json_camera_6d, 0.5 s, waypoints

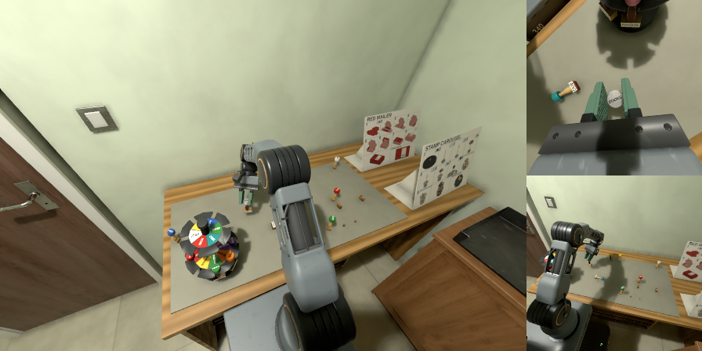R -69 102 720, -10 99 4, -99 -10 12, 24. Base. Camera 674, 0 -75 -66
{"arm": {"position": [-0.069, 0.102, 0.720], "rotation": [-0.122, 0.028, -0.992, -0.988, -0.102, 0.119], "gripper": 0.024}, "base": [0.000, 0.000, 0.000]}

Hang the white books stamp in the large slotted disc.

{"arm": {"position": [-0.175, 0.145, 0.653], "rotation": [0.042, 0.029, -0.999, -0.999, 0.027, -0.042], "gripper": 0.000}, "base": [0.000, 0.000, 0.000]}
